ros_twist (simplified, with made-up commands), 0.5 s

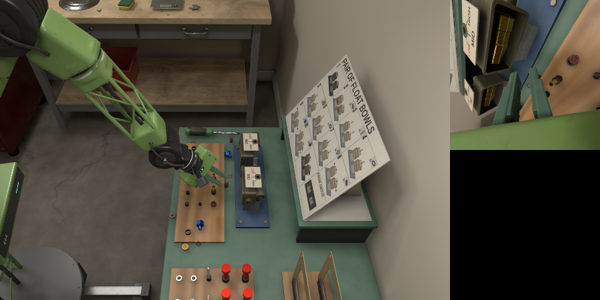R 875 -62 969, 67 -4 -74, -67 -46 -58, 16. Base. Camera 740 -722 1866, 14 65 -75, 98 -20 1

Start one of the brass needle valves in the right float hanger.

twist: {linear: {x: -0.037, y: 0.020, z: -0.002}, angular: {x: -0.19, y: 0.93, z: 0.45}}
gripper: {position: 0.016}
cmd_vel: {linear: {x: 0.000, y: 0.000}, angular: {z: 0.000}}
